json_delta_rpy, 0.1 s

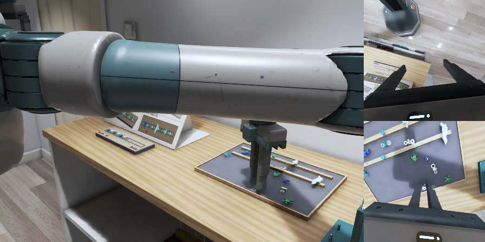R 426 -533 31, 0 0 -100, -78 -62 0, 19. L 503 284 303, 0 0 -100, 0 100 0, 128. Base. Camera -302 -592 456, 88 32 -34, 34 -94 -1

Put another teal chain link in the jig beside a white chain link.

{"right": {"position": {"x": -0.2, "y": 0.2, "z": -1.7}}}
